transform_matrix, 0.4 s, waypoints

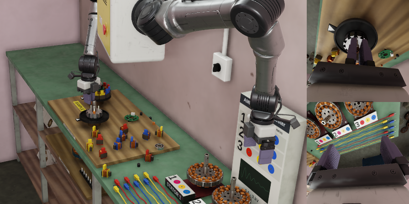R 301 -447 1135, 0 0 -100, 0 -100 0, 94. L -84 447 928, 0 0 -100, 84 55 0, 10. Base. Camera -350 -1648 1893, 24 88 -42, 97 -24 4
right matrix: 1.000 0.000 0.000 0.301 0.000 -1.000 0.001 -0.447 0.000 -0.001 -1.000 1.135; gripper: 0.094
left matrix: -0.549 0.836 0.000 -0.084 0.836 0.549 0.001 0.447 0.001 0.000 -1.000 0.928; gripper: 0.010
base: 0.000 0.000 0.000

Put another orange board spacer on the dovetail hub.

left matrix: -0.549 0.836 0.000 -0.084 0.836 0.549 0.001 0.448 0.001 0.000 -1.000 0.920; gripper: 0.000
